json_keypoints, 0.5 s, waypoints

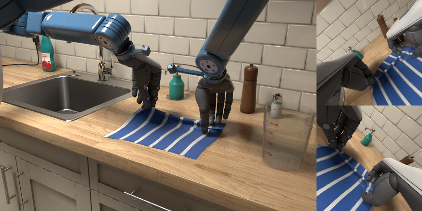R 683 -348 932, 1 0 -100, 92 38 1, 44, tips 21 34 177, 29 99 178, 6 99 178, -18 100 173, -39 103 155. L 647 -151 977, 2 0 -100, -100 3 -2, 0, tips 23 -62 177, 32 -77 180, 7 -72 179, -18 -70 173, -39 -73 155. Camera -228 -779 1347, 78 52 -33, 56 -83 0
{"right": {"points": [682.4, -348.1, 1051.9, 653.6, -359.9, 931.6, 713.0, -335.5, 932.1], "thumb": [21.2, 33.6, 177.0], "index": [29.3, 98.7, 178.3], "middle": [5.7, 99.4, 177.8], "ring": [-17.7, 99.8, 172.6], "little": [-39.3, 102.7, 155.1]}, "left": {"points": [644.1, -150.6, 1097.0, 636.8, -150.9, 976.8, 656.7, -151.4, 977.2], "thumb": [22.8, -61.5, 176.7], "index": [32.1, -76.8, 180.0], "middle": [6.5, -71.9, 178.6], "ring": [-17.5, -69.7, 172.8], "little": [-39.4, -73.1, 155.2]}}

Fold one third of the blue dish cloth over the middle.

{"right": {"points": [681.1, -348.8, 1048.5, 660.9, -357.0, 928.1, 704.9, -339.0, 928.9], "thumb": [21.1, 42.2, 176.1], "index": [30.1, 88.0, 177.4], "middle": [5.8, 91.0, 177.8], "ring": [-17.7, 91.4, 172.6], "little": [-39.4, 93.9, 155.1]}, "left": {"points": [644.4, -150.7, 1096.9, 637.0, -151.0, 976.7, 657.0, -151.6, 977.1], "thumb": [26.5, -100.3, 157.0], "index": [27.3, -48.5, 167.9], "middle": [6.7, -58.4, 171.5], "ring": [-17.5, -69.6, 172.8], "little": [-39.4, -73.0, 155.2]}}
